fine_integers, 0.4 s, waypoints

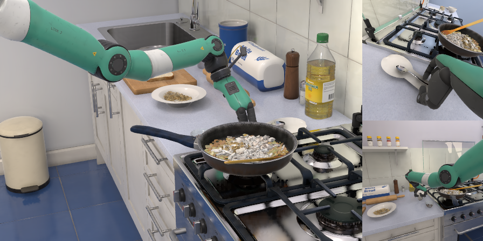R 723 -411 17, 33 -11 -94, -72 -67 -17, 11, tips 24 36 134, 26 80 135, 8 54 92. Camera -909 -1034 769, 82 43 -39, 45 -89 -4
72310,-41065,1703,-27877,12534,-5428,1066,2395,3602,13365,2624,8015,13510,808,5400,9248

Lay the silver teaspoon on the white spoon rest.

72090,-40564,6108,-28141,11990,-6054,3677,2089,1691,14561,2133,10084,14819,854,5428,9232
